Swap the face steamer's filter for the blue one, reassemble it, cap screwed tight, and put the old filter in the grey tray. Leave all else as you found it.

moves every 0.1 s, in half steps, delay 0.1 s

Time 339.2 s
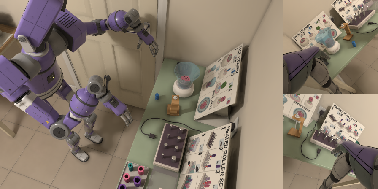C556 R465746387500600500584500446096t515488623i521606624m504606625r487607622e394745371 L499746498500600499416500554096t515512623i521394624m504394625r487393622e422734540

hold
R500492500e500498510 L500492500
R500472500498500499500e497486526 L500474500498500499500e499478502
R500452500e493468538 L500454500e499460502
R500440500500500497500e492454542 L500444500500500497500e499448504
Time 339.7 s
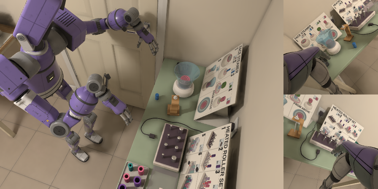C556 R465742386501600499584499446096t515488623i521606624m504606625r487607622e394744373 L500742498501600499416501554096t515512623i521394624m504394625r487393622e422732540

R500440500e489452542 L500444500e501446506
R500450500e486454543 L500450500500500500500e499448504
R502468501e479456542 L500464500e496452505
R500494500500500503500e476472540 L500488500500500503500e492464504
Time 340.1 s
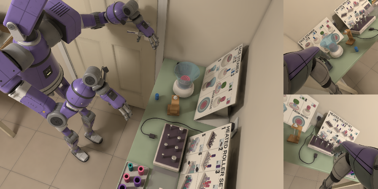C556 R465730386502600500584498446096t515488623i521606624m504606625r487607622e393735382 L500731498502600499416502554096t515512623i521394624m504394625r487393622e423721541

R498510499e483492527 L499506502502500504500
R497512500500500503500
hold
hold
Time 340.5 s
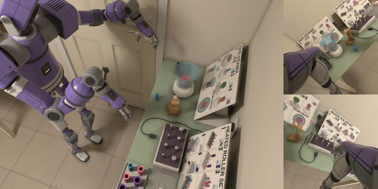C556 R465732386500600500584501446096t515488623i521606624m504606625r487607622e389732387 L499731498499600500416500554096t515512623i521394624m504394625r487393622e422717541

hold
Lt500501499i500498499
Lt500508497i500491496m500495498r500498499
Lt499515492i500485492m500486492r500491495
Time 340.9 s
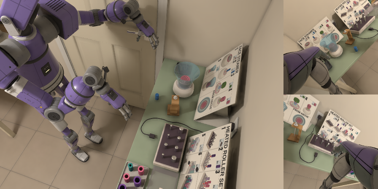C556 R465731387500600500584500446096t515488623i521606624m504606625r487607622e389732387 L499731498500600499416500554096t515512623i521394624m504394625r487393622e422717541

Lt501520487i500479486m500484489r500485490
Lt501517487i500482485m500485488r500483488
Lt499510490i500489489
Lt499506494m500492493r500492494
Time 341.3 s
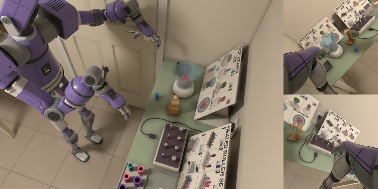C556 R465731387500600500584500446096t515488623i521606624m504606625r487607622e389732387 L499731498500600499416500554096t516531612i521376613m504378615r487379612e422717541

Lm500495496r500494495
hold
hold
Ri501500500r500489501
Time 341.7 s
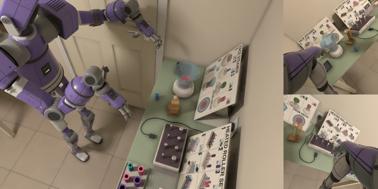C556 R465731387500600500584500446096t515488623i521606624m504606625r487607622e389732387 L499731498500600499416500554096t515536606i521371607m504370608r487369605e422717541

Ri502500500m501500500r500458494
Ri502500500m502500500r502437467
Rm502500500r503449447
Rr502478457
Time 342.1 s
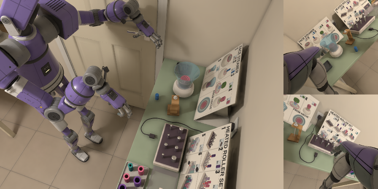C556 R465731387500600500584500446096t515488623i523605624m505606625r488550603e389732387 L499731498500600499416500554096t515537606i521371607m504370608r487369604e422717541

Rr501496479
Rr500499493
Rr500500495
Le497488510
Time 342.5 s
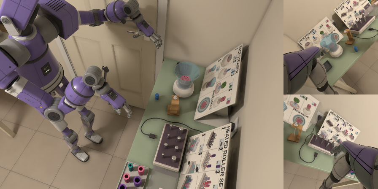C556 R465731387500600500584500446096t515488623i523606624m506606625r490539569e389732387 L499731498500600499416500554096t515537606i521371607m504370608r487369604e422717541

Le494468526
L500500500e492452535
Le492446535
Le492446532
